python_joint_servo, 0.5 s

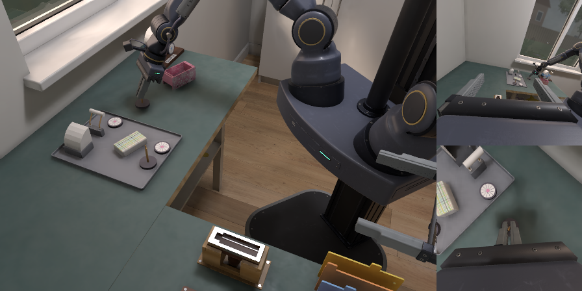R joints 48 40 18 97 137 -15 -3, 508 -449 54, 44 -1 -90, -1 -100 0, 5. L joints 65 11 14 110 63 91 54, 386 329 359, 57 -82 -7, -81 -57 15, 110. Torso joints 529. Camera 721 500 724, -34 -64 -69, -89 45 3
right.servo_j([0.843, 0.690, 0.317, 1.699, 2.387, -0.268, -0.048])
right.gripper.move(0.005)
left.servo_j([1.141, 0.184, 0.236, 1.911, 1.099, 1.588, 0.944])
left.gripper.move(0.110)
torso.move(0.529)

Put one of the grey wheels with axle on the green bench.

right.servo_j([0.838, 0.701, 0.305, 1.698, 2.380, -0.254, -0.041])
right.gripper.move(0.000)
